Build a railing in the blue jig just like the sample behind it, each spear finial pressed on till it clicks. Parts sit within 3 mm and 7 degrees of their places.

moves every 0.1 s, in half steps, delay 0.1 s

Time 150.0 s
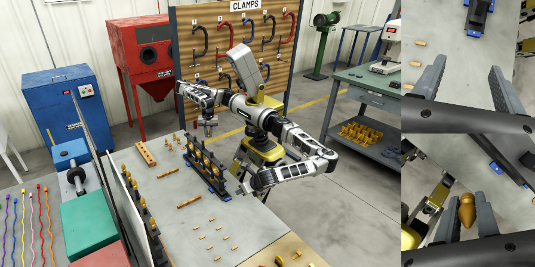C532 R506700562500600501400500507019e467647625 L539704457469579553586500551055e622665457

R541476406
R537478404e529474401
R534480403
R530484403
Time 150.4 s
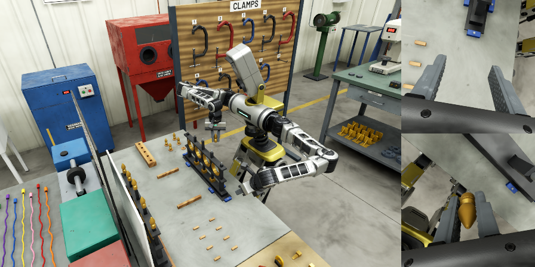C532 R515695541500600501400500507019e471641601 L539704457469579553586500551055e622666457

R524488399
R516492396
R506498394
R497504399
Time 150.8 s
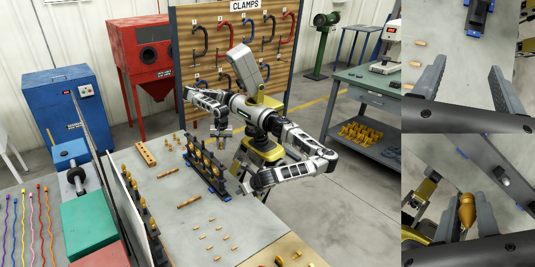C532 R521692519500600501400500507019e481640582 L539704457469579553586500551055e622666457

R492508411
R490508429
R491504460
hold
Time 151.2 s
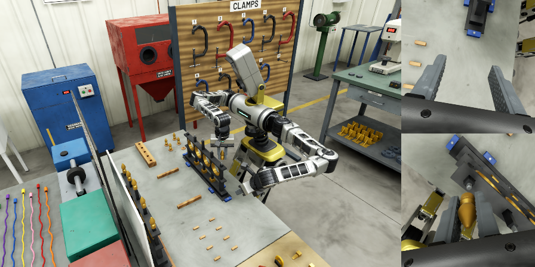C532 R520694501501600501400500507019e492643568 L539704457469579553586500551055e622666457

hold
hold
hold
hold
R497510499
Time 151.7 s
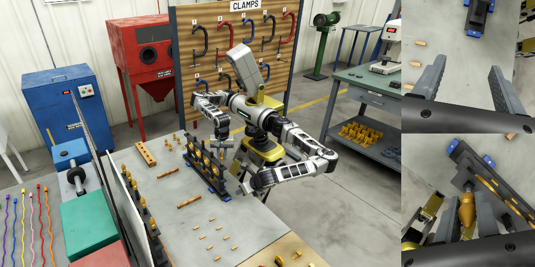C532 R519694500500600500400500507019e493643567 L539704457469579553586500551055e622666457

R497520499
R498524501
R498522501
R500522500
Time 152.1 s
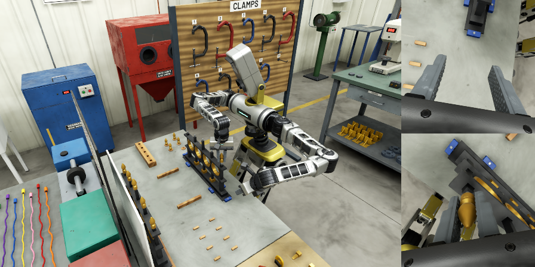C532 R519697500500600500400500507019e492645567 L539704457469579553586500551055e622666457

R500522500
R500520500
R500522500
hold
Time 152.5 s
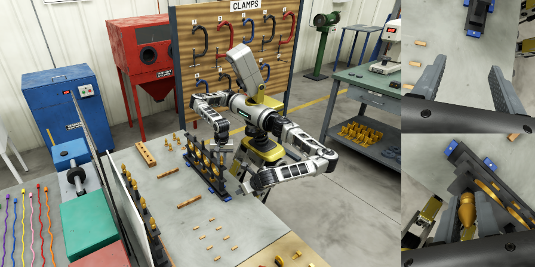C532 R519700500500600499400500507019e491646567 L540703457469579553586500551055e622665457

hold
R500510500
R500500500
R500492500500500500500
R501484502
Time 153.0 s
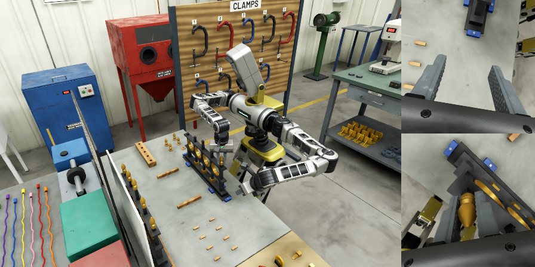C532 R519700500500600500400500507019e491646567 L539704457469579553586500551055e622666457

R501484502
hold
hold
hold
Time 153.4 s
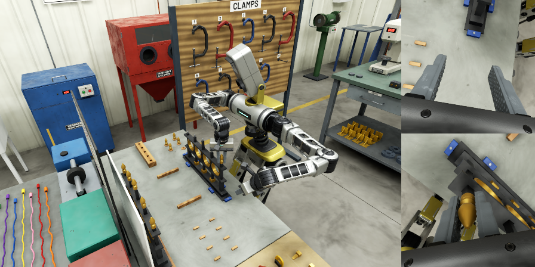C532 R519698500500600500400500508019e492645567 L539704457469579553586500551055e622666457

R500506500
R500514500
hold
hold
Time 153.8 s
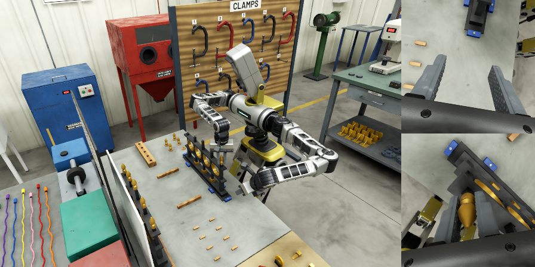C532 R519700500500600500400500508019e491646567 L539704457469579553586500551055e622666457

hold
R500500500500500500526
hold
hold
hold
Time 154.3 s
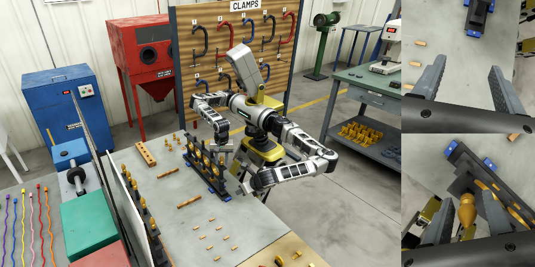C532 R519700500500600499400500508045e491646567 L539704457469579553586500551055e622666457

R500500500
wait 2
R500478509500498500500
R497456521500496500500
R492446551500494500500
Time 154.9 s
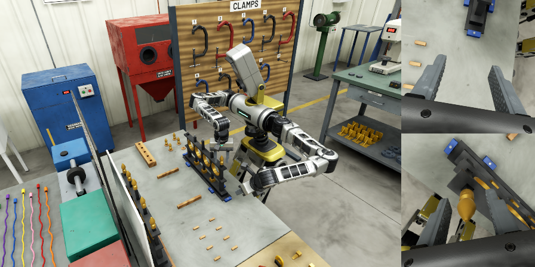C532 R519697502500600500400500507045e491645568 L539704457469579553586500551055e622666457

R487448578500490500500
R481450592500488500500
R478456596502490499500
R474460597502490499500
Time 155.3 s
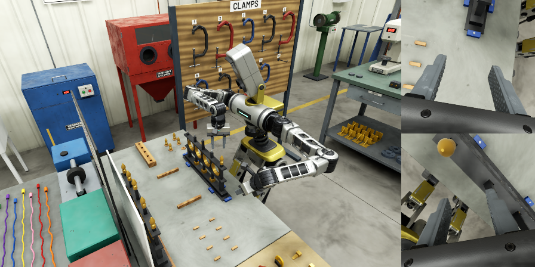C532 R515686519500600499400500499045e483639580 L539704457469579553586500551055e622666457

R471466599502488499500
R465474600503488501500
R459480598503488501500
R451490595502488499500
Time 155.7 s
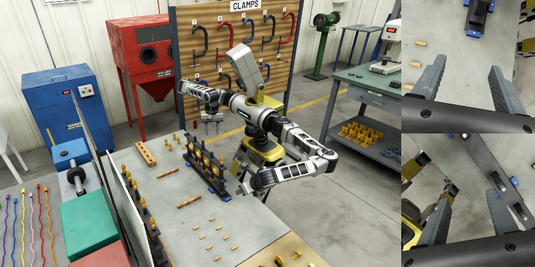C532 R508679540500600499400499491045e474637599 L539704457469579553586500551055e622666457

R444500595502488499500e478520605
R440510590502488499500e485526605
R435516586502490499500
R433526580502490499500
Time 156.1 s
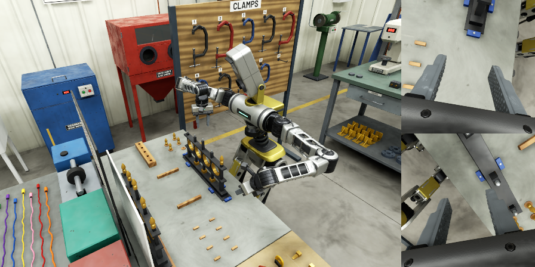C532 R495679560500600499402500482045e468641622 L539704457469579553586500551055e622666457

R431534577500488500500
R430542570500488500500
R428548567503488501500
R430554561503490501500
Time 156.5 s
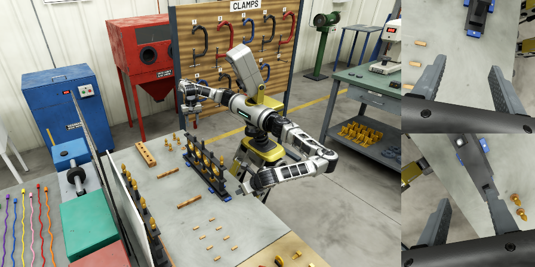C532 R480688576501600499404500473045e469652643 L539704457469579553586500551055e622666457

R433558558501490502500e525530564
R435566554500488500500
R437570549500488500500
R440576545501488502500
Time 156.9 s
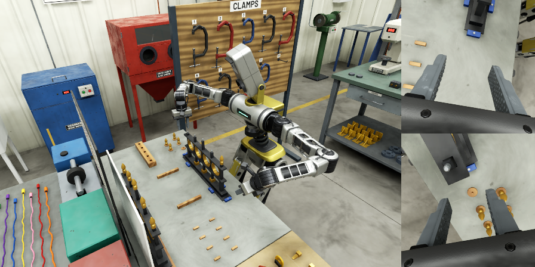C532 R465701588501600500406501465045e473660657 L539704457469579553586500551055e622666457

R443580542499488503500
R444582541500490500500
R445584538500490500500
R447586537501488502500
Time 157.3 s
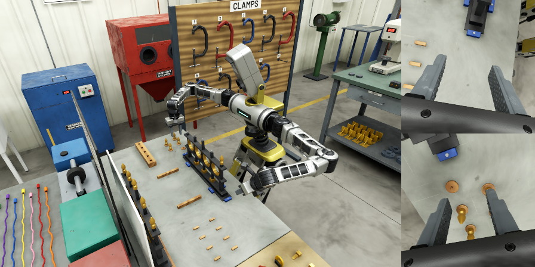C532 R452719597501600500410501457045e477666664 L539704457469579553586500551055e622666457

R449584536499488503500
R455574531498490501500
R463558525500492500500
R479532512
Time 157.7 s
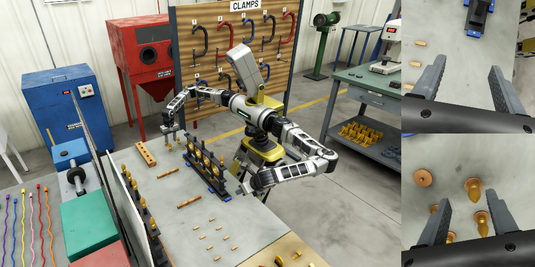C532 R441737605501600500413501450045e479670666 L539704457469579553586500551055e622666457

hold
hold
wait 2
R500500500
R500516500
